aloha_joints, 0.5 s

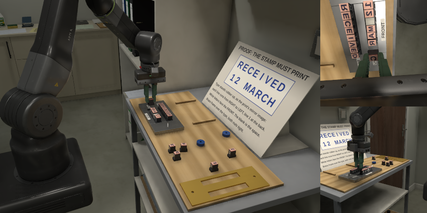R joints -33 37 95 0 48 128, 476 190 76, 0 0 -100, -99 10 0, 17. Torso joints 485. Base. Camera 108 -727 554, 36 81 -46, 91 -41 0
[-0.569, 0.642, 1.664, 0.003, 0.833, 2.240, 0.16, 0.485, 0.000, 0.000, 0.000]

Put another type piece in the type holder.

[-0.540, 0.698, 1.614, 0.061, 0.895, 2.174, 0.11, 0.485, 0.000, 0.000, 0.000]
